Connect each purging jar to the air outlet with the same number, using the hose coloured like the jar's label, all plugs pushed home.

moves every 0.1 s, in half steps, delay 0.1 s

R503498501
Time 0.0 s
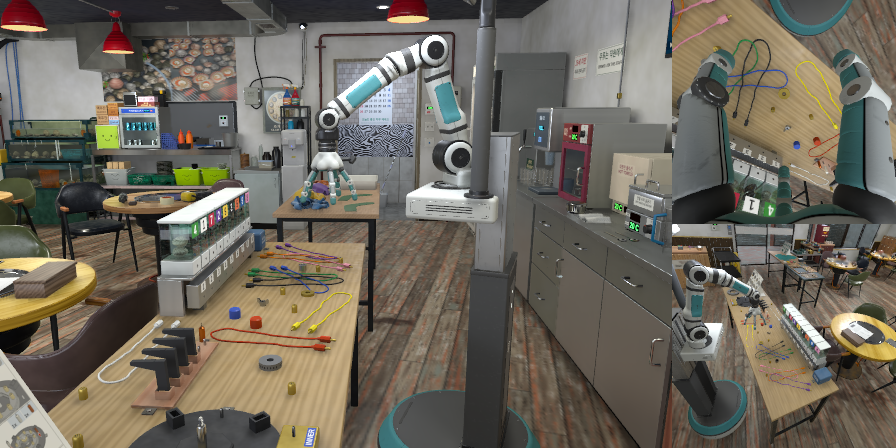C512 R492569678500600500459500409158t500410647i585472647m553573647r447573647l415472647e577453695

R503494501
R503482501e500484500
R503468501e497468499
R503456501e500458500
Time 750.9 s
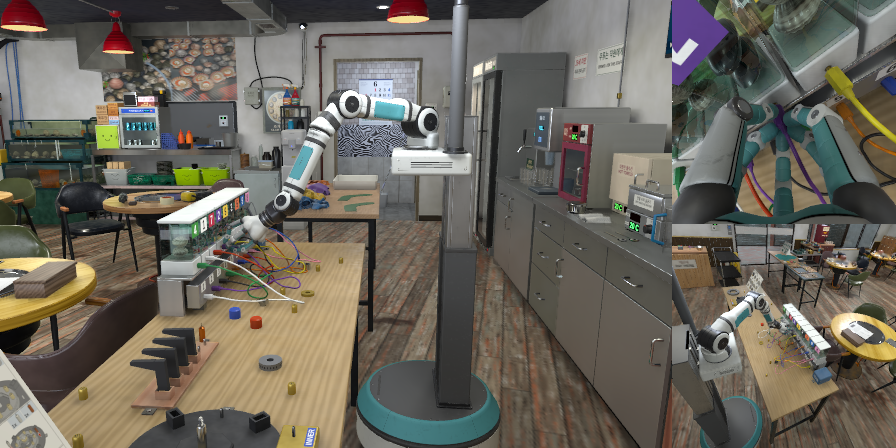C512 R407615691421561507560580495015t500475647i513495644m507508642r493508642l487494644e507494719

R478498504
R475496506
R473494506
R468494505
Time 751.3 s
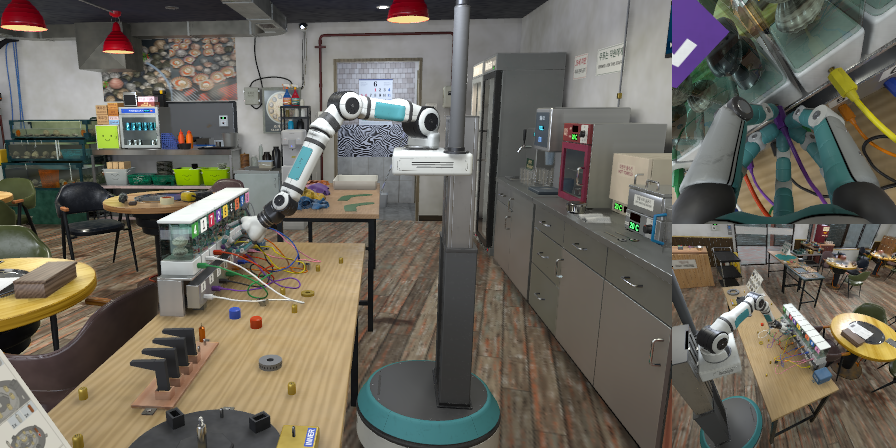C512 R406615691421561507561579495016t500475647i513498643m507510643r493509643l488496642e507495719

R466498506
R473498506
R473498506
hold
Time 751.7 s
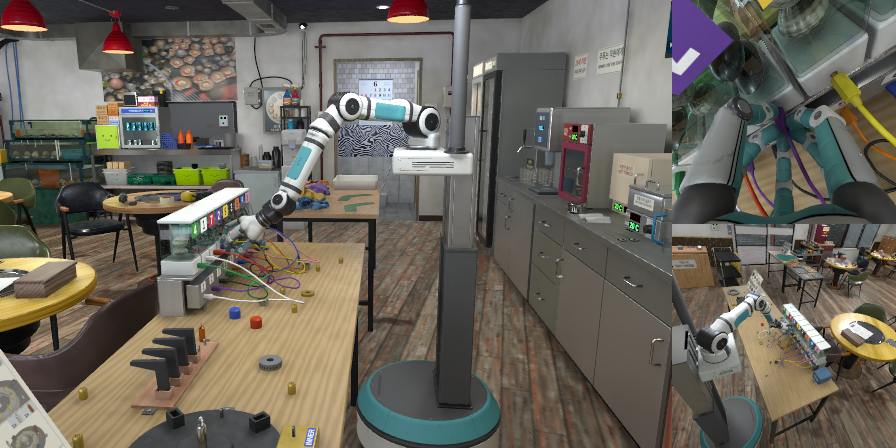C512 R405615691421561507561579495017t500475647i514499643m507511643r493510643l488497642e506496720

hold
R481498506
R491498505
R499498502
R505498503
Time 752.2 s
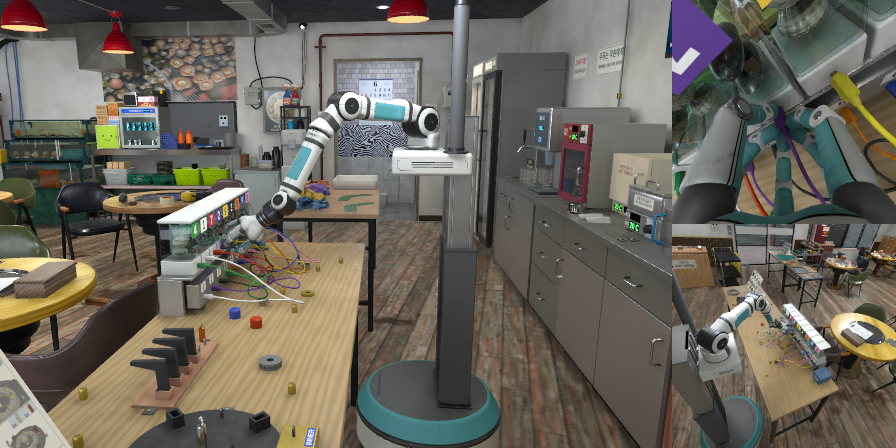C512 R405615691421561507560580495016t500475647i514498643m507510643r493509643l488496642e507495719

R505496503
hold
hold
Ri509497500m505508500r495508500l491498500
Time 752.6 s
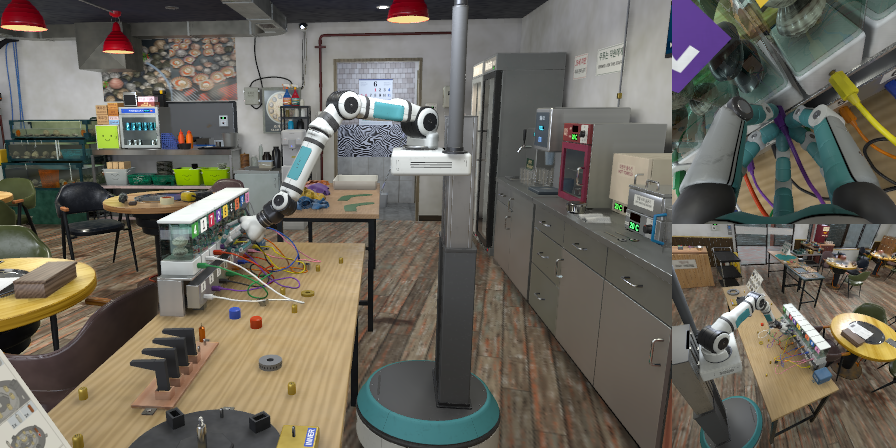C512 R405615691421560507560580495015t500475647i514497643m507509643r493508642l488495642e507494719

hold
R503498503i509497499r495508500l491498499
Ri509496500m505507499r495508499l491498499
Ri505497502m505506502r495507502l493498503
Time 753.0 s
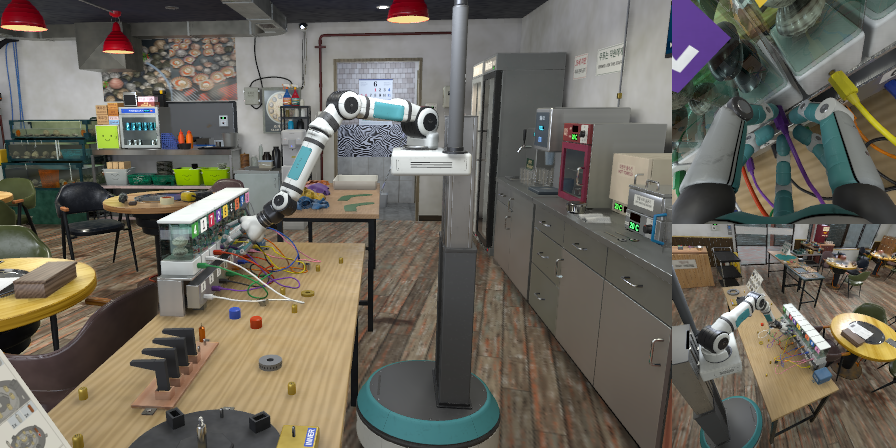C512 R405615691421560507560580495026t500475647i522495643m512516642r488515642l480493641e507494719

Ri502498503m503504504r497504504l496499504
Ri499500503m501501504r500501504l501501503
Ri498500502r501500503l502501502
Rm499499501r501499501
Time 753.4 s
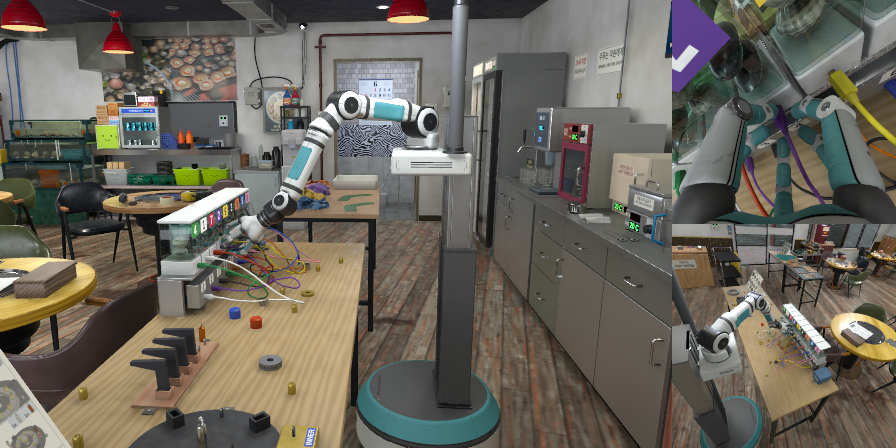C512 R405615691421560507560580495034t500475647i525492646m515520646r485520646l476492645e507494719

Rl500500502
Rl500500501
hold
R502492501
R509470502
R515446502
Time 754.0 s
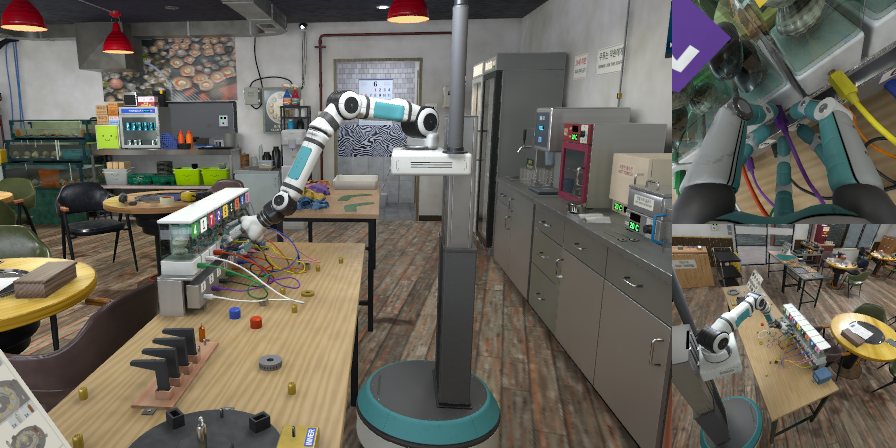C512 R406614691421560507560580495033t500475647i524492646m515520646r485520646l476492647e508492719

R517440507
R517450520
R517468549500502500500
R516484574500506500500
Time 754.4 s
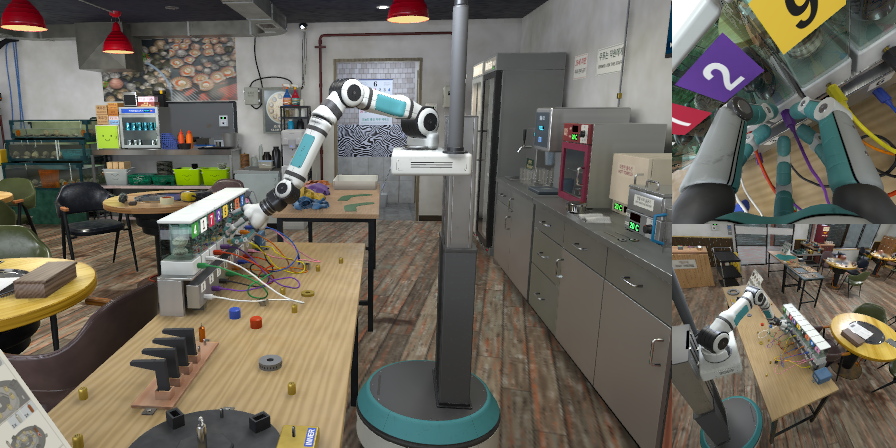C512 R409603693421560507560580495033t500475647i524492646m515520646r485520646l476492647e510483721

R514500579500508500500
R510512568500508500500
R502532541
R495548518500500500500
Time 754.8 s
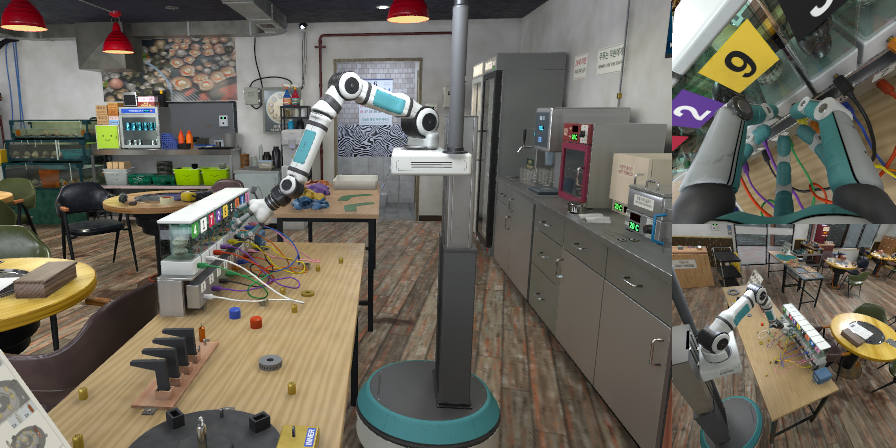C512 R411603709421561511560580492033t500475647i524492646m515520646r485520646l476492647e508478727

R491550505500494500500
R492540502500490500500
R497522505
hold
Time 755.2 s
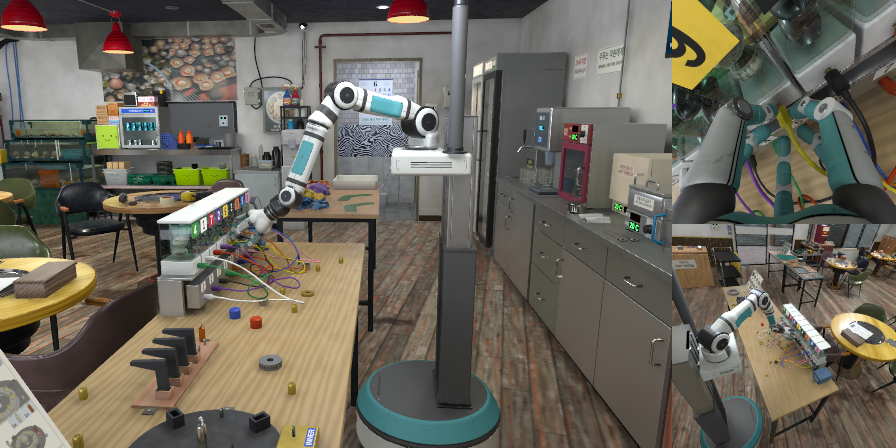C512 R409614710421561508560579494033t500475647i524492646m515520646r485520646l476492647e504486728

hold
R504498501500498500500
hold
hold
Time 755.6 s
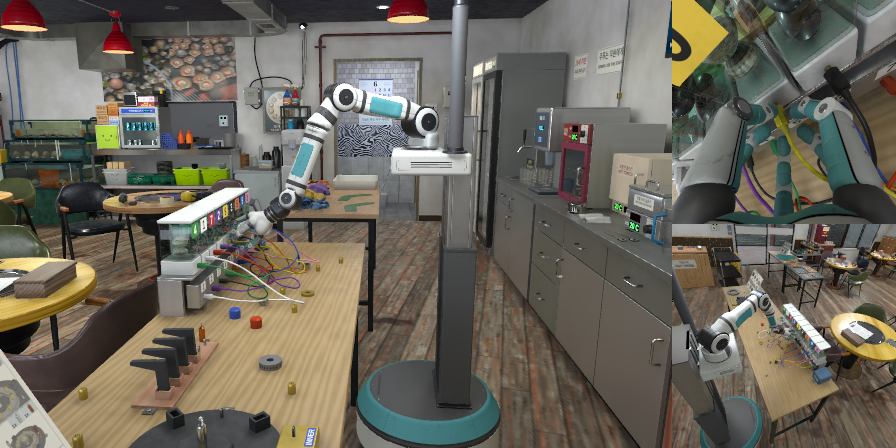C512 R409615711421561507560579495033t500475647i524492646m515520646r485520646l476492647e504487728

R500496500501500502500
hold
R500496500
hold
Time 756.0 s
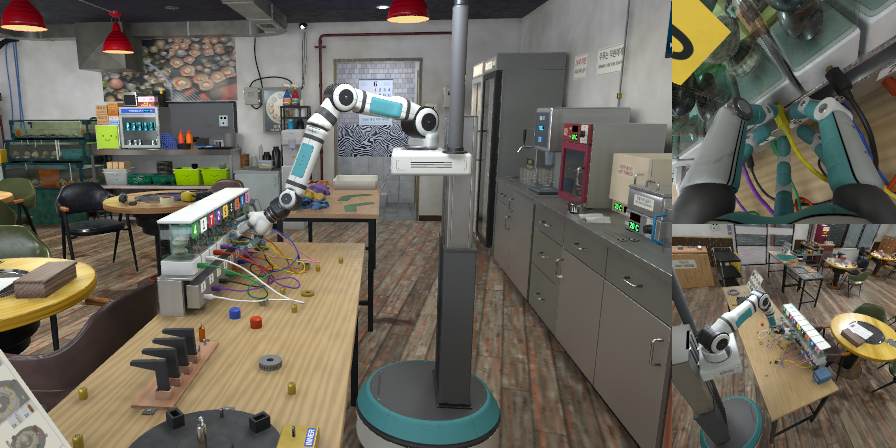C512 R409614711420560507560580495033t500475647i524492646m515520646r485520646l476492647e504488728

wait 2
Ri491503500m494492500r506493500l509503500
Ri486505495m491488495r509488495l515505494
Ri485505494m490487493r510487494l516505493
Ri484505491m490486491r510486491l516505491
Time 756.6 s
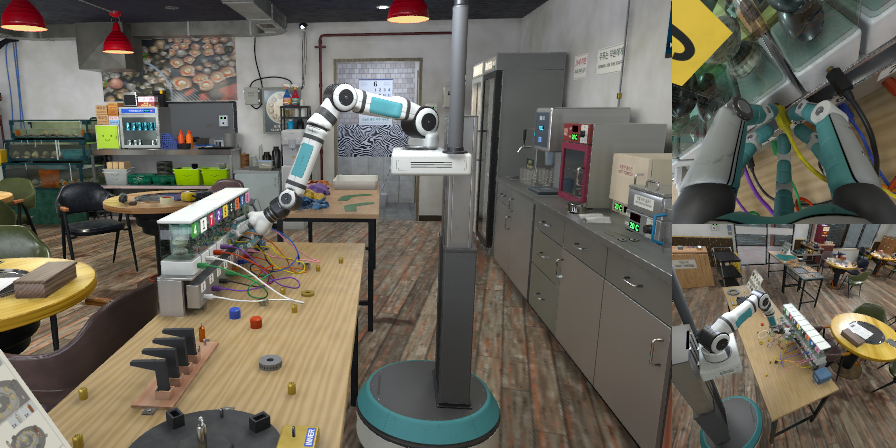C512 R409614710420560507560580495024t500475647i518494646m511514646r489515646l483494646e504488728

Ri484505490m490486490r510487491l515505491
Ri484506489m489486488r511486489l515506490
Ri484507489r510488489l515507490
Ri484508489m489489489r510490490l515508490
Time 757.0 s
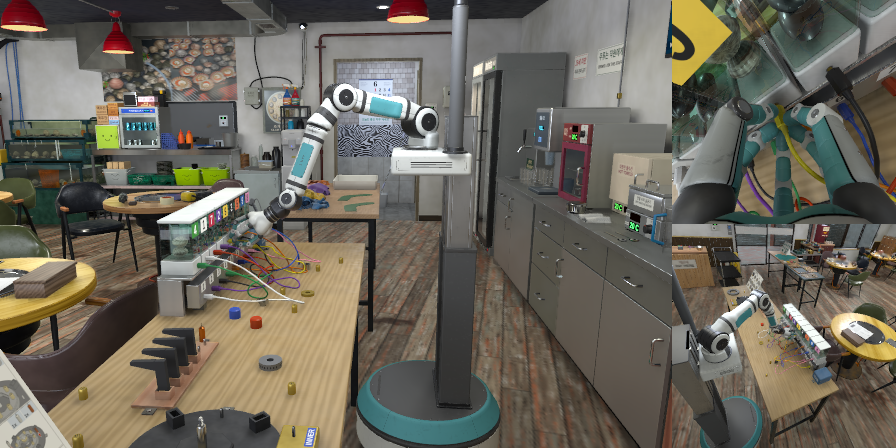C512 R409614710420560507560580495014t500475647i513494644m508508643r493507643l488494643e504487728

hold
hold
R495498504
R489500503
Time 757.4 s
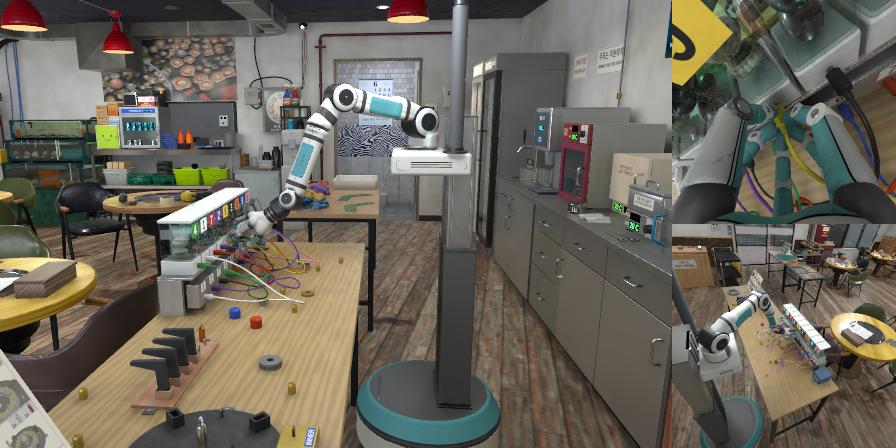C512 R409614710420560507560580495014t500475647i513493644m508507642r493507642l488494643e504488728

R485498505
R480498504
R475498506
R470496505
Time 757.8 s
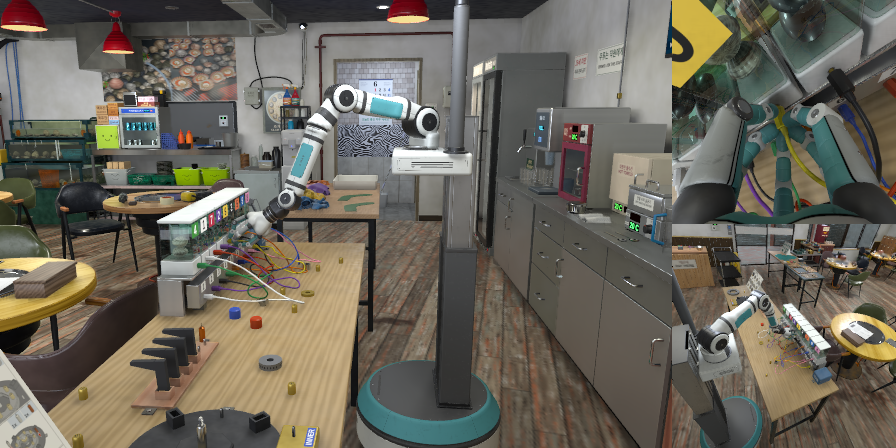C512 R408615710421560507560580496015t500475647i512494642m507508642r493509643l487496643e504489728

R468496505
R470496505
hold
R470496505
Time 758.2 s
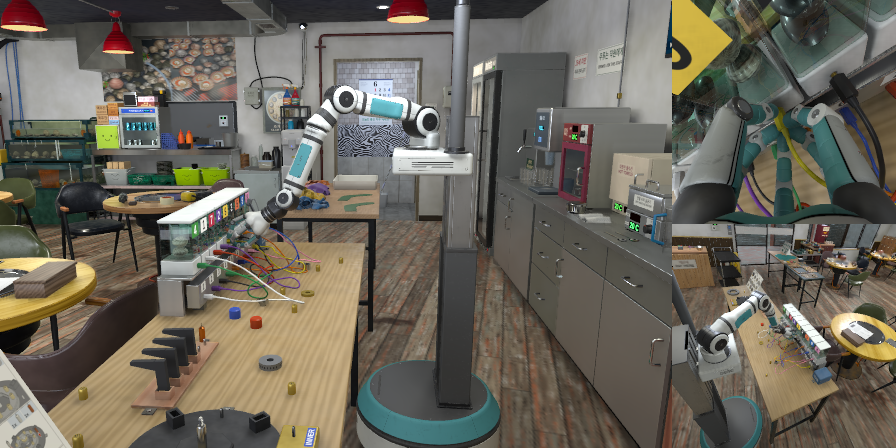C512 R406615711421561507561579496017t500475647i512496642m507510642r493510643l487497643e503490729

hold
hold
R480496502
R488496502
R496496501
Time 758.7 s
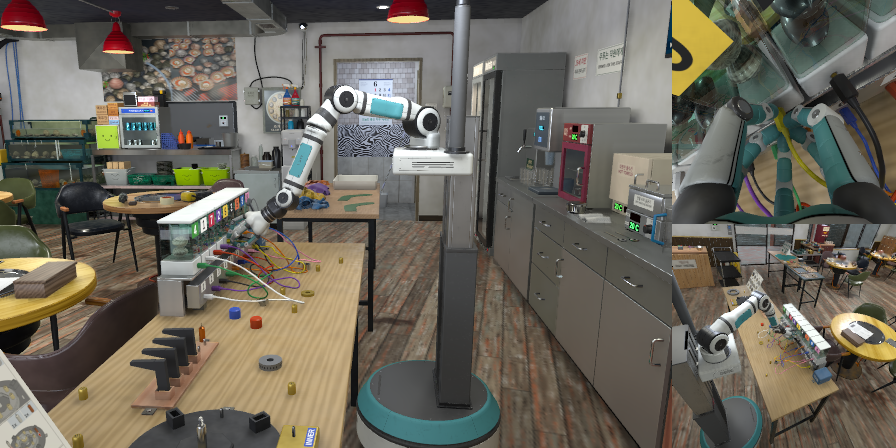C512 R406614711421561507561579495016t500475647i512495642m507510642r493510642l487497643e503489729

R502496501
R504496501
R502496501
hold
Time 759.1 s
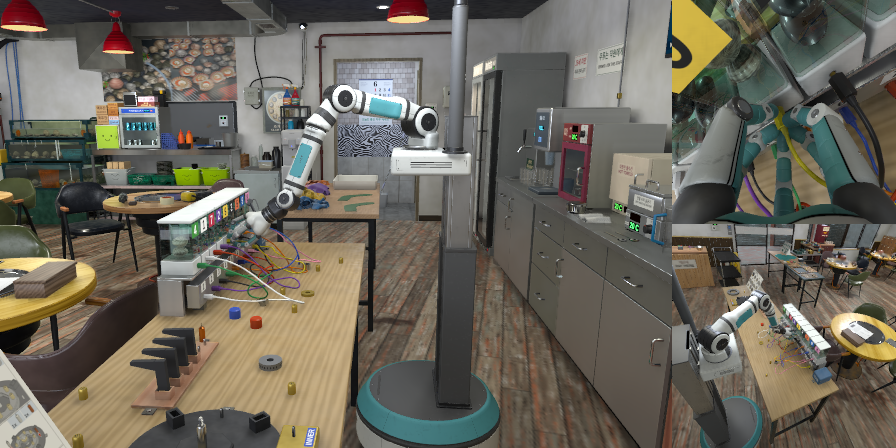C512 R407615711420560507560580495016t500475647i512494642m508509642r493509642l487496643e503488729

hold
Ri509497500m505508500r495507500l491497500
Ri509498500
Ri509498499r495507500
Ri509498499m505508499r495507499l491497499
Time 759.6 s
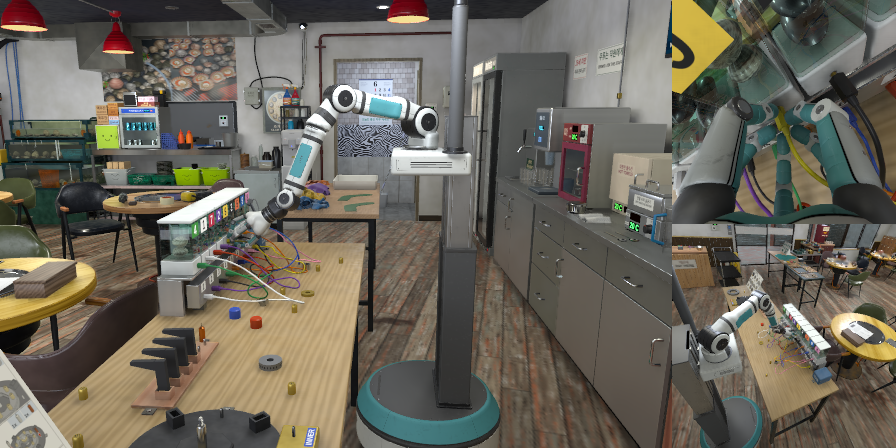C512 R407614711420560507560580495023t500475647i518493642m511514642r490514642l482494643e503488728

Ri506499502m505507502r495507502l494498502
Ri503500504m503504504r497504503l497499503
Ri499501503m500501504r499501504l500500503
Ri499501503m499499503r500500503l502500502
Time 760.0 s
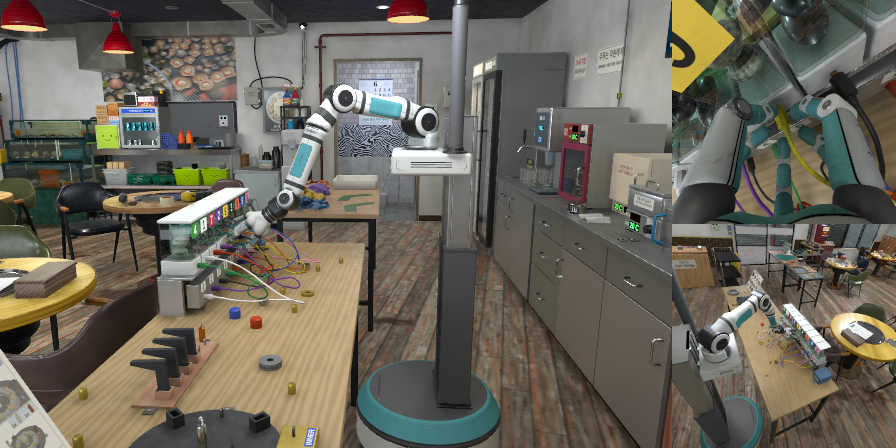C512 R407614711420560507560580495035t500475647i524492645m516521645r485521645l475492645e503488728

hold
hold
R509470502500508500500
R515444502500514500500
R518440505501510502500
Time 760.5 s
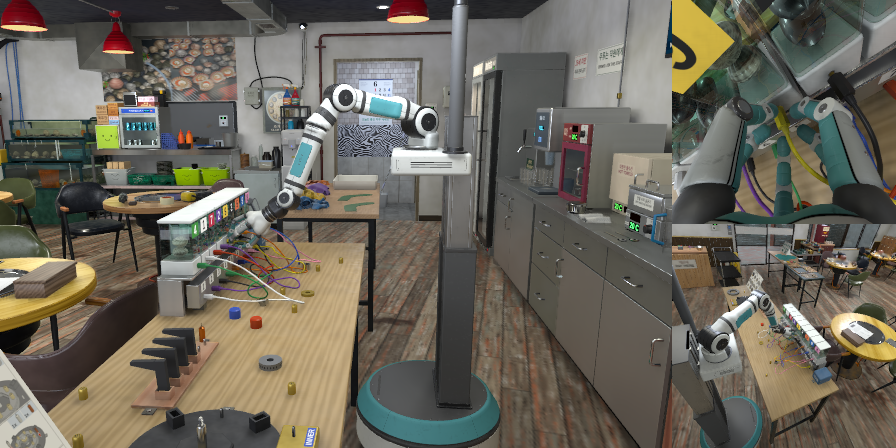C512 R407612711421560509560580494034t500475647i524492647m515520646r485520646l477492646e504486728

R517450520
R517468549500506500500
R517484576500510500500
R514500579500508500500
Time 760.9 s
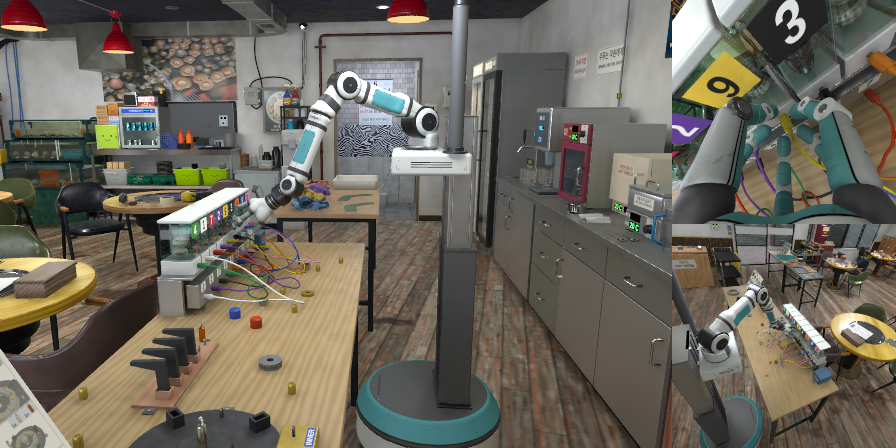C512 R411602716421560514559580490034t500475647i524492647m515520646r485520646l477492646e507476730

R510510568
R502532541500494500500
R495548518500486500500
R492550507500484500500
